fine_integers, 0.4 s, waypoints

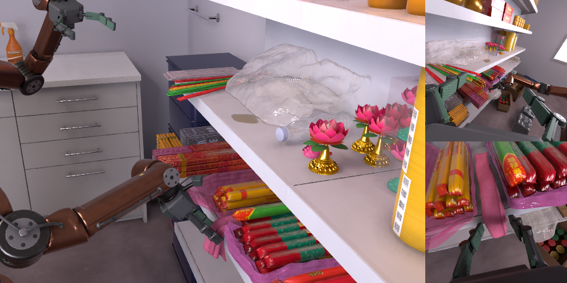R 759 -246 761, 64 0 -77, 0 -100 0, 69. L 514 176 1263, 50 -81 -30, -86 -50 -7, 138. Camera 412 -1279 1491, 29 87 -39, 95 -31 1
75873,-24635,76078,-29521,-30,-10653,6895,51430,17557,126339,18557,-11303,14239,13800

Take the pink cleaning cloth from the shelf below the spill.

76341,-24630,75462,-29484,-81,-10768,1501,51415,17532,126350,18548,-11307,14242,13800
